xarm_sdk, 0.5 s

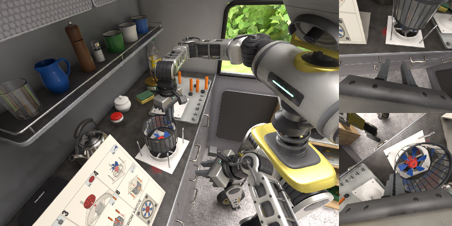R 373 -213 1010, 0 0 -100, 78 63 0, 3. L 307 -3 930, 48 -52 -71, -73 -68 0, 30. Base. Camera 441 306 1491, -10 -74 -66, -98 20 -8
right.set_servo_cartesian([372.8, -212.6, 1009.5, 179.9, 0.1, 129.0])
right.set_gripper_position(26)
left.set_servo_cartesian([306.5, -3.2, 930.0, -179.8, -44.8, -47.5])
left.set_gripper_position(236)
base.move(0.0, 0.0, 0.0)

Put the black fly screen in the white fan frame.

right.set_servo_cartesian([373.7, -212.7, 967.4, 179.8, 0.1, 129.0])
right.set_gripper_position(35)
left.set_servo_cartesian([306.5, -3.1, 930.0, -179.8, -44.9, -47.5])
base.move(0.1, 0.1, 0.0)
